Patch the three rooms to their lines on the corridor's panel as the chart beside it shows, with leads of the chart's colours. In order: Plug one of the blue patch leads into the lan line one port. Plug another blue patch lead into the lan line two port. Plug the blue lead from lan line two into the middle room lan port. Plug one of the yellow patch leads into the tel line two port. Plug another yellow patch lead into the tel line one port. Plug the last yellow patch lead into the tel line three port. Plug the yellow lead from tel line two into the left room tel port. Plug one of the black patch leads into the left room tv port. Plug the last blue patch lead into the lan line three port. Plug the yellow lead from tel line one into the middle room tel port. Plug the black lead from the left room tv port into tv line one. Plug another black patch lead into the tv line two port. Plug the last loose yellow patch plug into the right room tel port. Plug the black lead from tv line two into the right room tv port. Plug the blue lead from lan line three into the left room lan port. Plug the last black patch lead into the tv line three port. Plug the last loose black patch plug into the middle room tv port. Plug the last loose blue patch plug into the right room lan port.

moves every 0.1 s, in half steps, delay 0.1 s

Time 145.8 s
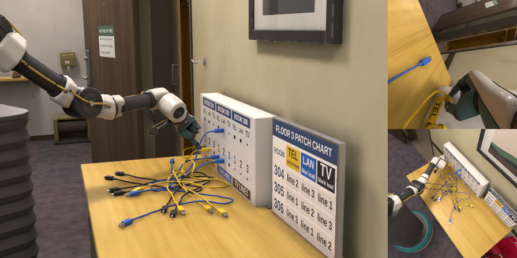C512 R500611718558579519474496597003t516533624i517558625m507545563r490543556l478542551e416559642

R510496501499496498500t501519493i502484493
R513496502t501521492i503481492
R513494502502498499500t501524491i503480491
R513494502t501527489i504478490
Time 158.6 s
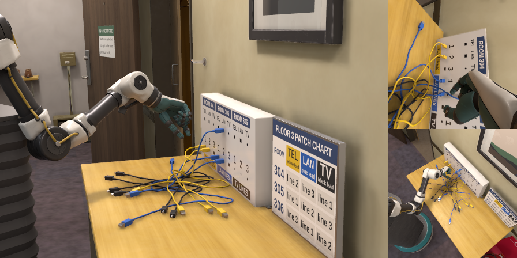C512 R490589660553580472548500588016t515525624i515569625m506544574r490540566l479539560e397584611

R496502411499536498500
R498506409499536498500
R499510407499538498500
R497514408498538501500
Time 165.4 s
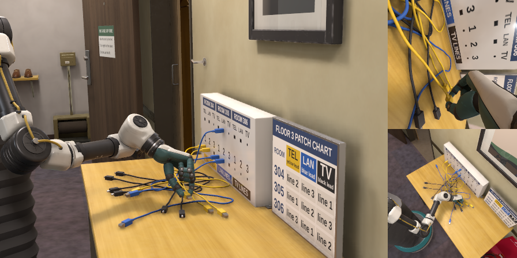C512 R493616596523579443593501538001t514535624i516559625m507545563r490543556l478542551e398577564

R493488511500492500500
R487484520499484498500
R478484530499476498500
R472484543501470497500t506525490m500500499
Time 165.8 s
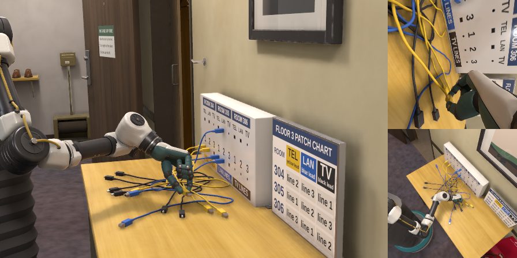C512 R491614599528578445589500545001t513536623i517559625m507545563r490543556l478542551e397576563

R468486555502464499500
R466486566500462500500
R465488569500462500500
R467488572502462499500
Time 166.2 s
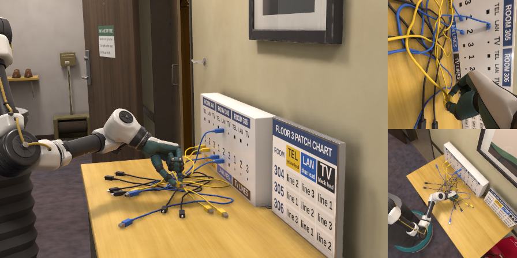C512 R485612611541578454575499566001t514536624i517559625m507545563r490543556l478542551e392578562

R468490574502460499500t507525489
R469492576502460499500
R472492576502462499500
R476492579502462499500
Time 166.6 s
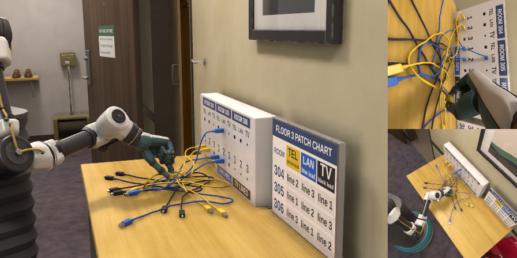C512 R480610626553578467554498584001t515535624i517559625m507545563r490543556l478542551e386582566

R478494579500460500500
R482494584502460499500
R486494584502462499500
R492496585500462500500
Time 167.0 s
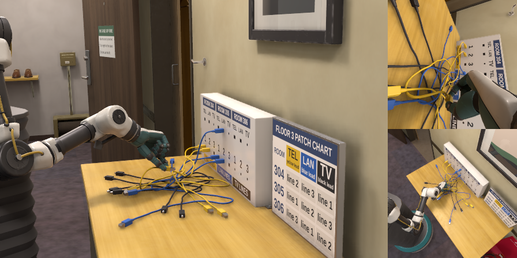C512 R476609643561578484529497596001t515536624i517559625m507545563r490543556l478542551e383586576

R499496585500460500500
R506498590502460499500
R516498591503460501500
R531500592503462501500
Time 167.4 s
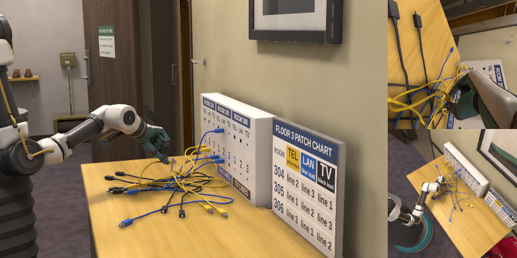C512 R476609662563578501502497600001t515536624i517559625m507545563r490543556l478542551e386588588

R547500591502462499500
R563502586500468500500
R578502576500476500500t507525489
R579502559500486500500
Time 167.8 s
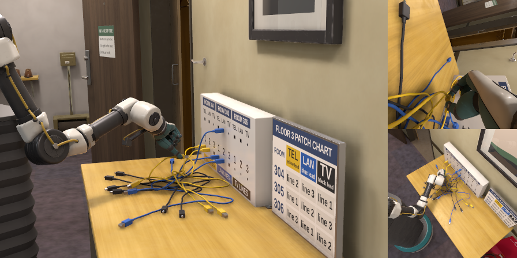C512 R487610681561578517478496597001t515536624i517559625m507545563r490543556l478542551e399584603

R574502544
R562500528
R547498515
R529498508
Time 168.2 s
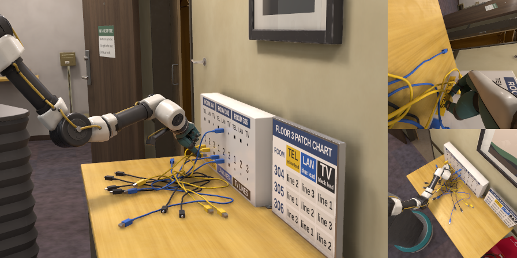C512 R502611689560578520473496596001t516535624i517559625m507545563r490543556l478542551e412575615

hold
hold
hold
hold
